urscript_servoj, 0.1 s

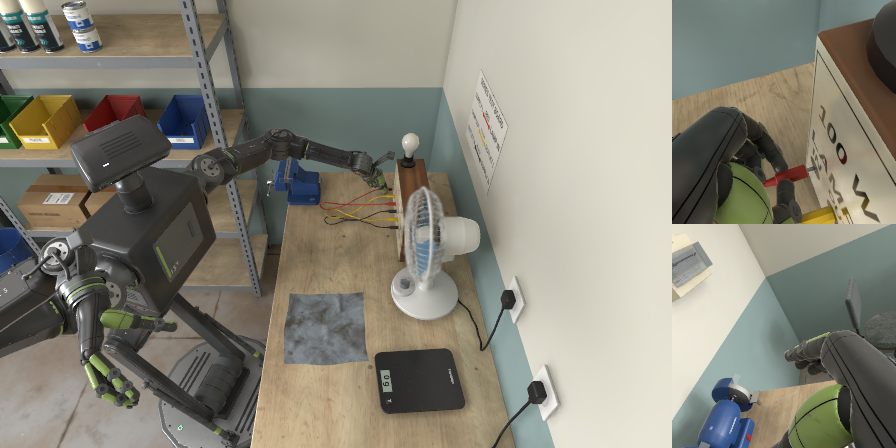R joints 30 117 26 137 80 -93 147, 343 -357 1375, 89 10 -45, 13 -99 5, 96, tips 15 -12 123, 21 106 124, 4 106 125, -13 107 122, -28 104 102. L joints 48 72 -57 67 47 -64 125, 487 674 903, 50 -1 -87, 32 -93 20, 0, tips 18 -35 106, 19 -56 108, 7 -45 63, -10 -43 56, -22 -42 51. Torso joints 459. Base. Camera 720 -561 1977, -24 66 -71, 95 32 -2
servoj([0.5180, 2.0421, 0.4560, 2.3970, 1.3965, -1.6170, 2.5624]) # right
rq_move(0) # right
set_thumb([0.015, -0.012, 0.123]) # right
set_index([0.021, 0.106, 0.124]) # right
set_middle([0.004, 0.106, 0.125]) # right
set_ring([-0.013, 0.107, 0.122]) # right
set_little([-0.028, 0.104, 0.102]) # right
servoj([0.8299, 1.2575, -0.9921, 1.1749, 0.8154, -1.1235, 2.1835]) # left
rq_move(254) # left
set_thumb([0.018, -0.035, 0.106]) # left
set_index([0.019, -0.056, 0.108]) # left
set_middle([0.007, -0.045, 0.063]) # left
set_ring([-0.010, -0.043, 0.056]) # left
set_little([-0.022, -0.042, 0.051]) # left
set_torso([0.459])
set_base([0.000, 0.000, 0.0000])

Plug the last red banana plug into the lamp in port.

servoj([0.5168, 2.0425, 0.4557, 2.3966, 1.3957, -1.6162, 2.5628]) # right
servoj([0.8421, 1.2387, -0.9893, 1.1524, 0.8093, -1.1241, 2.1704]) # left
rq_move(255) # left
set_thumb([0.021, -0.059, 0.091]) # left
set_index([0.025, -0.033, 0.090]) # left
set_middle([0.006, -0.045, 0.063]) # left
set_little([-0.022, -0.041, 0.051]) # left
set_base([0.000, 0.000, -0.0002])
